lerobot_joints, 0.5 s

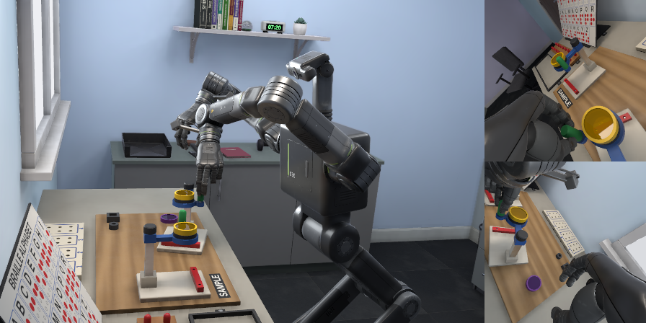R joints 150 73 -111 130 99 -75 39, 373 -244 260, 0 0 -100, 94 34 0, 40, tips 15 19 124, 24 74 125, 6 74 125, -10 40 66, -21 39 60. L joints 134 1 -114 94 110 -101 149, 430 24 190, 0 1 -100, -34 -94 -1, 10, tips 16 -32 124, 23 -58 126, 8 -56 125, -10 -42 56, -22 -42 51. Torso joints 228. Base. Camera 973 1408 669, -42 -87 -25, -91 41 7
{"right_j1.pos": 150.1, "right_j2.pos": 72.9, "right_j3.pos": -110.6, "right_j4.pos": 130.5, "right_j5.pos": 99.0, "right_j6.pos": -74.8, "right_j7.pos": 38.8, "right_grip.pos": 42, "right_thumb_x.pos": 14.5, "right_thumb_y.pos": 18.9, "right_thumb_z.pos": 123.9, "right_index_x.pos": 23.6, "right_index_y.pos": 73.9, "right_index_z.pos": 125.0, "right_middle_x.pos": 6.2, "right_middle_y.pos": 74.0, "right_middle_z.pos": 125.1, "right_ring_x.pos": -9.7, "right_ring_y.pos": 40.3, "right_ring_z.pos": 66.1, "right_little_x.pos": -21.0, "right_little_y.pos": 38.8, "right_little_z.pos": 59.9, "left_j1.pos": 134.3, "left_j2.pos": 0.7, "left_j3.pos": -113.9, "left_j4.pos": 94.4, "left_j5.pos": 110.2, "left_j6.pos": -101.2, "left_j7.pos": 149.4, "left_grip.pos": 11, "left_thumb_x.pos": 16.0, "left_thumb_y.pos": -31.5, "left_thumb_z.pos": 123.8, "left_index_x.pos": 23.1, "left_index_y.pos": -57.8, "left_index_z.pos": 126.0, "left_middle_x.pos": 8.3, "left_middle_y.pos": -55.6, "left_middle_z.pos": 125.1, "left_ring_x.pos": -10.5, "left_ring_y.pos": -42.5, "left_ring_z.pos": 56.0, "left_little_x.pos": -21.8, "left_little_y.pos": -41.6, "left_little_z.pos": 51.1, "t1.pos": 228.3, "forward.pos": 0.0, "left.pos": 0.0, "turn_left.pos": 0.0}

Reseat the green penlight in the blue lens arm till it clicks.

{"right_j1.pos": 150.1, "right_j2.pos": 72.9, "right_j3.pos": -110.7, "right_j4.pos": 130.5, "right_j5.pos": 98.9, "right_j6.pos": -74.7, "right_j7.pos": 38.8, "right_grip.pos": 42, "right_thumb_x.pos": 14.6, "right_thumb_y.pos": 18.9, "right_thumb_z.pos": 123.9, "right_index_x.pos": 23.5, "right_index_y.pos": 73.9, "right_index_z.pos": 125.1, "right_middle_x.pos": 6.2, "right_middle_y.pos": 74.1, "right_middle_z.pos": 125.1, "right_ring_x.pos": -9.7, "right_ring_y.pos": 40.7, "right_ring_z.pos": 66.0, "right_little_x.pos": -20.7, "right_little_y.pos": 38.8, "right_little_z.pos": 59.9, "left_j1.pos": 135.1, "left_j2.pos": 1.0, "left_j3.pos": -113.2, "left_j4.pos": 93.8, "left_j5.pos": 110.7, "left_j6.pos": -102.0, "left_j7.pos": 148.6, "left_grip.pos": 0, "left_thumb_x.pos": 18.7, "left_thumb_y.pos": -63.5, "left_thumb_z.pos": 109.8, "left_index_x.pos": 20.3, "left_index_y.pos": -38.8, "left_index_z.pos": 118.2, "left_middle_x.pos": 5.5, "left_middle_y.pos": -40.7, "left_middle_z.pos": 117.1, "left_ring_x.pos": -10.7, "left_ring_y.pos": -42.8, "left_ring_z.pos": 55.6, "left_little_x.pos": -21.1, "left_little_y.pos": -40.7, "left_little_z.pos": 51.7, "t1.pos": 228.3, "forward.pos": -0.1, "left.pos": 0.1, "turn_left.pos": 0.0}
